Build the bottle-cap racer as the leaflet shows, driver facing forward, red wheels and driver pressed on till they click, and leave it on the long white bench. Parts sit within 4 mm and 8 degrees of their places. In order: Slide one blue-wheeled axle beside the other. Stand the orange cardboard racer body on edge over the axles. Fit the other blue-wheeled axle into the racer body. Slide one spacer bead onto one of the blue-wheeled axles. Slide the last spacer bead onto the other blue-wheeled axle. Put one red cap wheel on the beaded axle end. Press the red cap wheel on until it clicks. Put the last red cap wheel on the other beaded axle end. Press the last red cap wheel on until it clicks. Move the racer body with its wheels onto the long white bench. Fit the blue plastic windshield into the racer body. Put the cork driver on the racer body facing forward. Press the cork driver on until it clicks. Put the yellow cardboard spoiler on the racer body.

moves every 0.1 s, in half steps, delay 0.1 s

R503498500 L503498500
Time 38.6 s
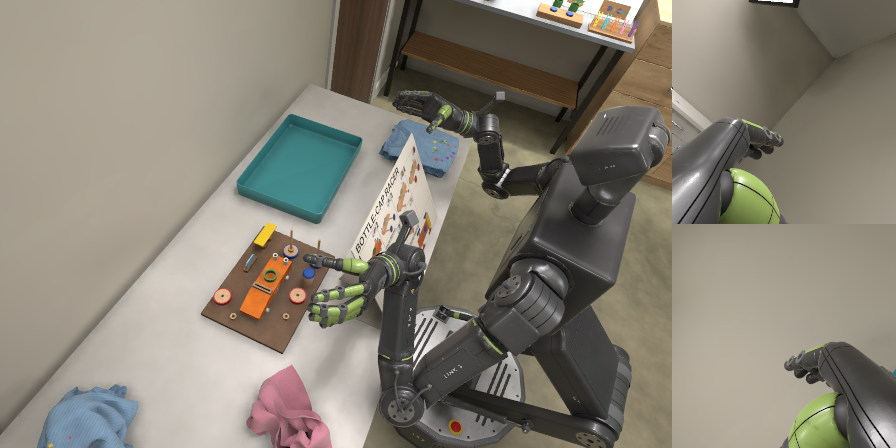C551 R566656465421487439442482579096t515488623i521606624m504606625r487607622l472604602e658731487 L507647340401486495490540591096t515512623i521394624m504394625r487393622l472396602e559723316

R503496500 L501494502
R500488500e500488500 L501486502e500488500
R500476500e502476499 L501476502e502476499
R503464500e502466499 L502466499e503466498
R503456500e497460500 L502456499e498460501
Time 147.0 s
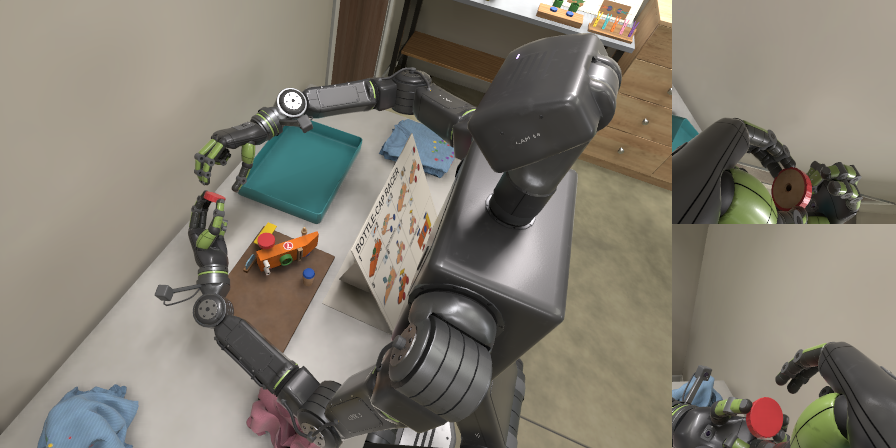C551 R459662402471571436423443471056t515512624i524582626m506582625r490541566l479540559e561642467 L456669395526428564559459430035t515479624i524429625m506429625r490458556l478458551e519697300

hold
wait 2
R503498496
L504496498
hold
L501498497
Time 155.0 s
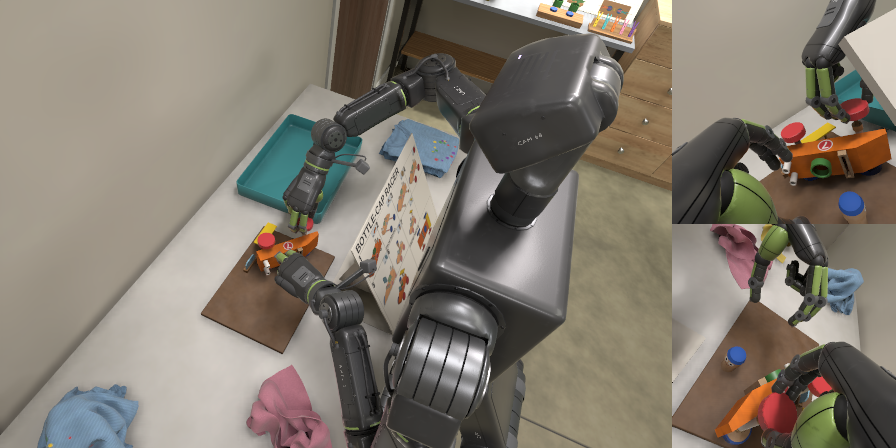C551 R504706415500600501451501413033t515523624i524570626m506572625r490543556l478542551e575635472 L502706378490590542572536441054t515488624i524418625m506419625r490460566l478461559e541698272

L514508497490500515500
L505502497
hold
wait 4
Rt505534487i497480493m500482493
R501498497 L500498496
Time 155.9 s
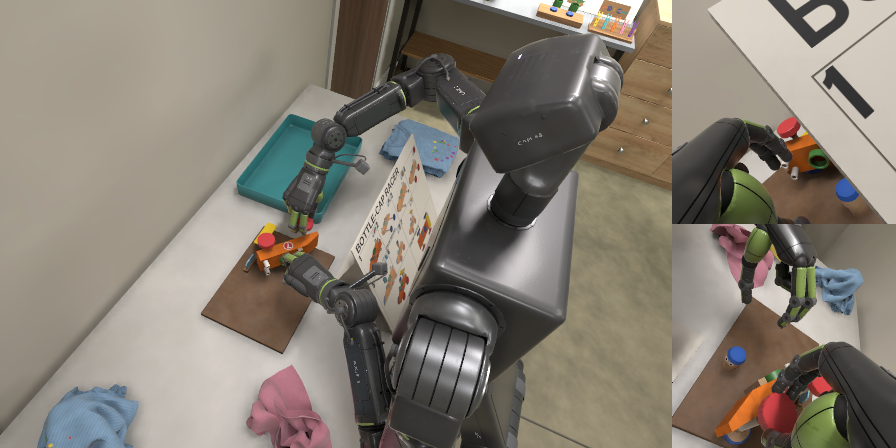C551 R504706415500600501451501413033t515523624i524570626m506572625r490543556l478542551e575635472 L504708378482591536569538438054t515488624i524418625m506419625r490460566l478461559e546698273

hold
hold
hold
R500502496 L495502496512494493500t500504500i500496500m500496500
R500506496 L490508494522486486500
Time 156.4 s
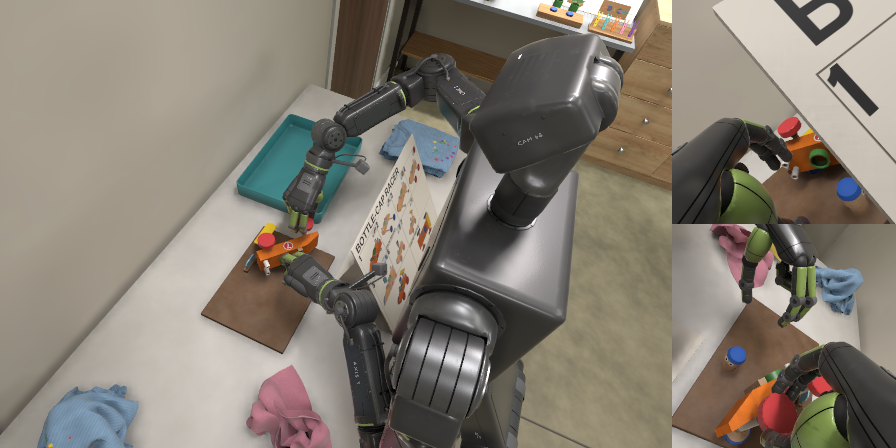C551 R504706414500600501451501413033t515522624i524569625m506571625r490543556l478542551e575635472 L504708377483590539571539441056t515488624i524418625m506418625r490460566l478461559e546698272

L488510495527482483500
L487510498529480482500
L487510498529480482500
L487510498529480482500
L486512496527482483500e537496505
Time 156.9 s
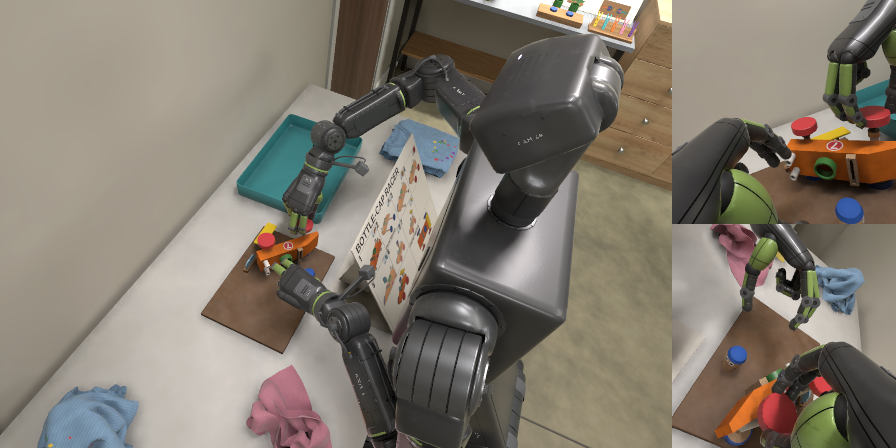C551 R504707414500600501451501413033t515522624i524569625m506571625r490543556l478542551e574636472 L500711378489580559586537465062t514491624i524415625m506415625r490460566l478461559e557697272

L487512498527482483500e537496509
R501498497 L487512498529480482500e542496518
L486512499529480482500
L488512500530482484500
L488512500530482484500
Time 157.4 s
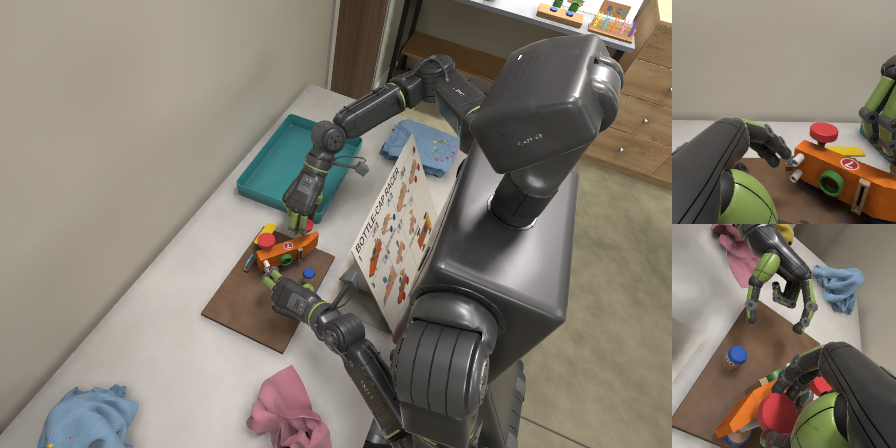C551 R504707414500600501451501413033t515522624i524569625m506571625r490543556l478542551e574636472 L497714379490565575595528488062t514491624i524415625m506415625r490460566l478461559e565696275

L487514501527480483500
L488514502526480481500
L488512502529480482500
L489512501527480483500e524494535
L489510504525482484500
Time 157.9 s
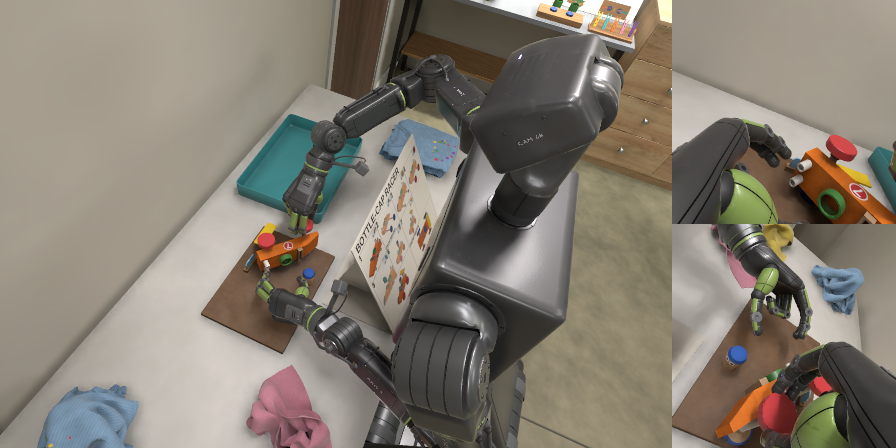C551 R504707414500600501451501413033t515522624i524569625m506571625r490543556l478542551e574636472 L493717380484544589599510513062t514491624i524415625m506415625r490460566l478461559e577694286

L489508506524486485500
L495504503514490492500
L497500499504496498500
hold
L501498497
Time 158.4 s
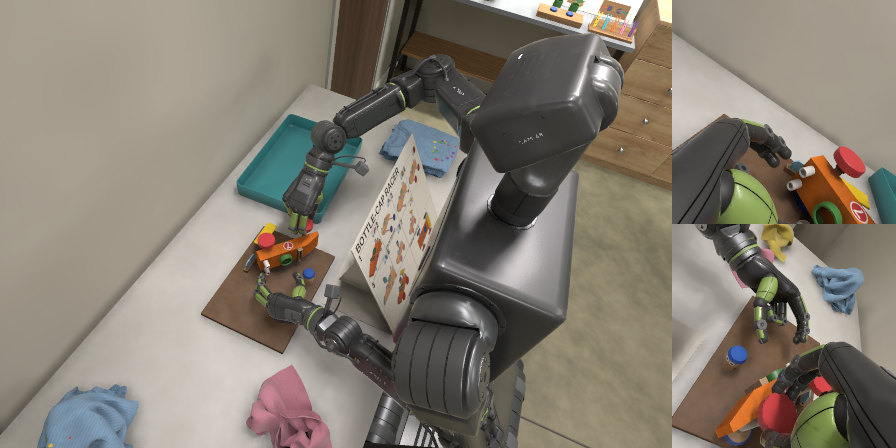C551 R504707414500600501451501413033t515522624i524569625m506571625r490543556l478542551e574636472 L491718382480535592598501521062t514491624i524415625m506415625r490460566l478461559e580694292

hold
R501504497499500498500
R501508497
R499510498
R499508498
hold
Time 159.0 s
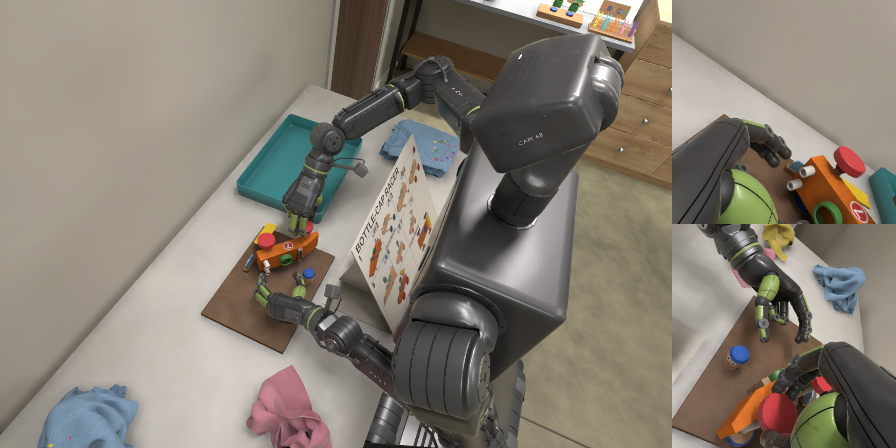C551 R504709414501600500451501413033t515522624i524569625m506571625r490543556l478542551e574637472 L491718382480535591598501521062t514491624i524415625m506415625r490460566l478461559e580693292

hold
hold
R502500499
R502504499t502527492i497485496m500487496
Rt501509498i499495499m500496499
Rt500499500i500501500m500501500
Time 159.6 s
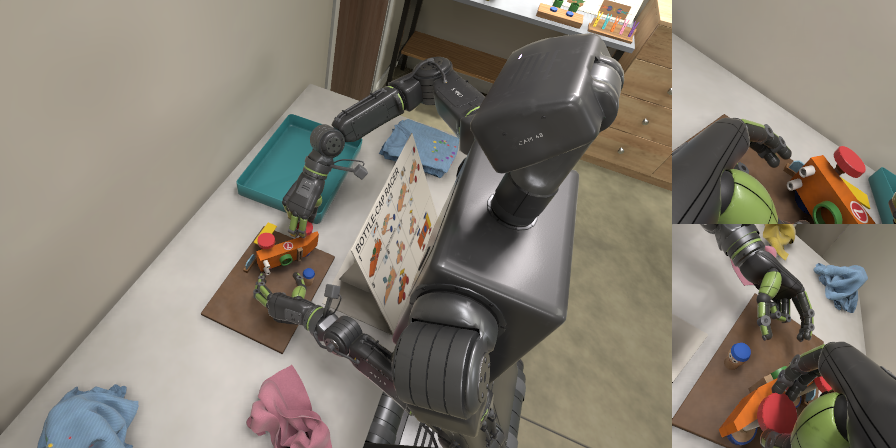C551 R504710414501600500451501413034t515521624i524569625m506572625r490543556l478542551e574637472 L491718382480535591598501521062t514491624i524415625m506415625r490460566l478461559e580693292

Rt500497500i501503500m500503500
Rt500496500i500505500m500505500
Rt500492500i500510500m500509500r500499502l501498502
Rt500494500i499507500m500507500r500498506l500499503
Rt500497500m500502500r500499504l501498505
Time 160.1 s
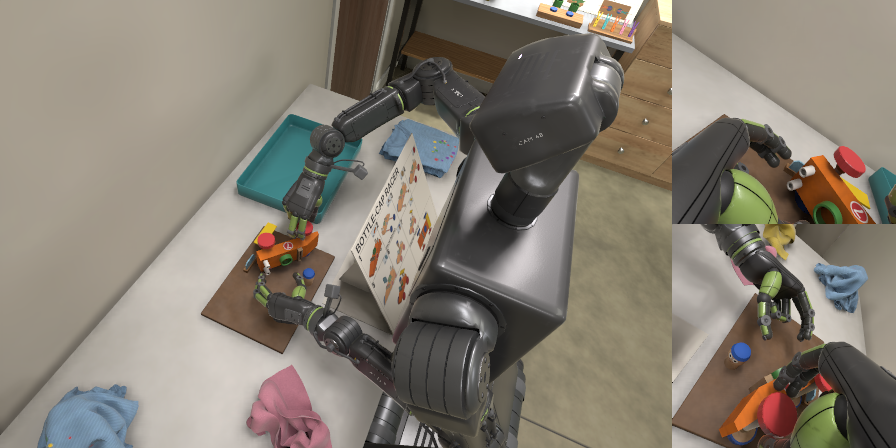C551 R504710414501600500451501413049t515514624i524577625m506579625r490542557l478541552e574637472 L491718382480535591598501521062t514491624i524415625m506415625r490460566l478461559e580693292

R499496498t500501500r500499503l500499503
R499484498r500500502
R499474498l500500502
R500480500r500500502
Rr500500502
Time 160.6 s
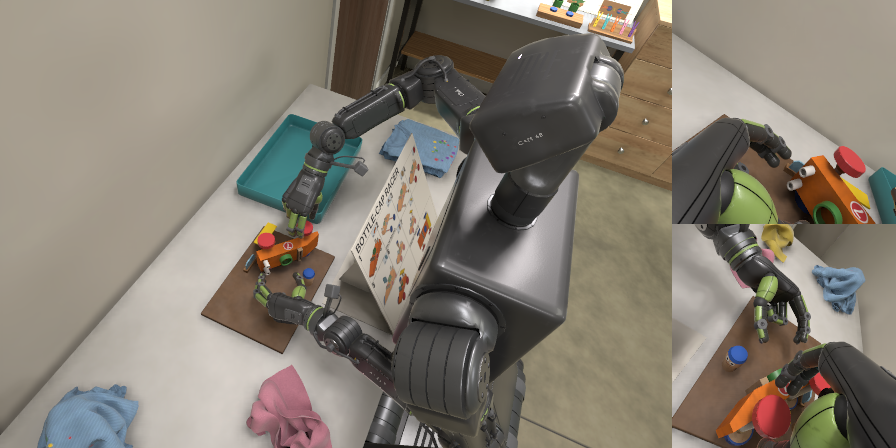C551 R504707414501600500451501413050t515514624i524579625m506579625r490541562l478540557e574636472 L491718382480535591598501521062t514491624i524415625m506415625r490460566l478461559e580693292

Rr500500502l501500502
R501498497t500506500i500494500m500494500r500500503l501499502
Rt500512500i500488500m500488500
Rt500512500i500488500m500488500
Rt500510500i500495500m500495500
Rt500503500i500495500m500495500
